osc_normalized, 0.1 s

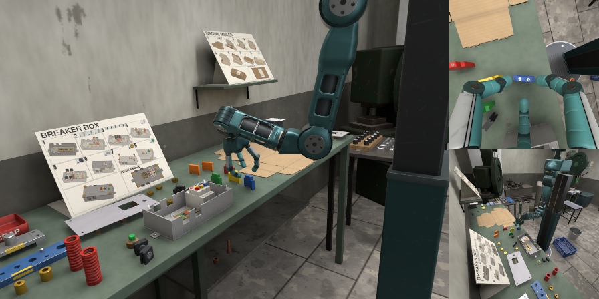R 399 -33 79, -11 -35 -93, -68 71 -18, 48, tips 0 -33 152, 28 16 152, -28 16 153. Base. Camera -150 811 433, 58 -77 -27, -81 -59 -6

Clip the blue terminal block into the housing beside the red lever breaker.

[0.002, -0.005, -0.038, 0.001, -0.001, -0.042, 0.36, 0.000, 0.000, 0.000, 0.000, 0.000, 0.000, 0.000, 0.000, 0.000, 0.000, 0.000, 0.000]
